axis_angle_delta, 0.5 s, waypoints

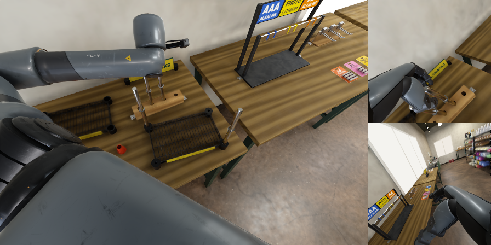R 466 -345 411, 59 61 -53, 72 -70 0, 96, tips 17 -13 122, 29 106 123, 6 107 125, -18 107 121. L 500 351 230, 2 2 -100, -72 -70 -3, 32, tips 17 -23 123, 26 -71 124, 6 -71 125, -13 -40 67. Base. Camera 111 33 643, 47 25 -85, 47 -88 0

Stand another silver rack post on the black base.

right position: 0.0 0.0 0.0
left position: 0.0 0.0 -0.6; rotation: -0.75 -0.62 0.23 0.9; gripper: 2.7; thumb: 0.0 -0.3 0.1; index: 0.0 0.2 0.1; middle: 0.0 0.4 0.0; ring: 0.0 0.0 0.0
base: 0.0 0.0 0.0
